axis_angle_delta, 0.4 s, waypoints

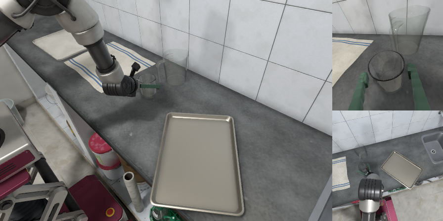R 657 -46 63, 73 37 -58, 45 -89 0, 96. Camera 199 -685 632, 48 54 -69, 71 -70 -6

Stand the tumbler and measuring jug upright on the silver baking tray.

position: 1.1 0.5 -1.1; rotation: -0.63 -0.35 -0.70 0.2
